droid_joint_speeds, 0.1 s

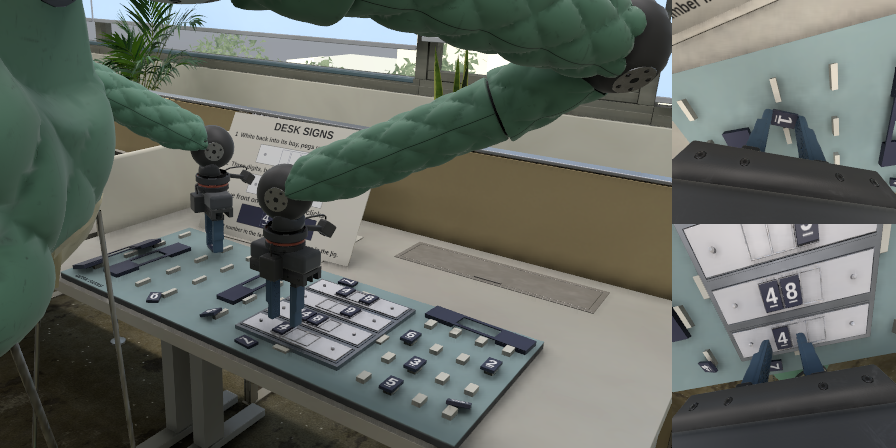R joints 73 60 -119 127 53 -63 -71, 476 -278 55, 0 0 -100, -51 -86 0, 35. L joints 80 12 -116 77 85 -61 -167, 796 -74 43, 0 1 -100, -83 -55 -1, 33. Torso joints 818. Camera -483 -435 560, 94 8 -34, 9 -100 3

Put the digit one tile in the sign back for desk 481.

[0.14, 0.42, -0.05, 0.08, 0.41, 0.10, -0.69, 0.61, 0.08, -0.03, 0.05, 0.36, -0.12, -0.13, 1.22, 0.75, -0.001]
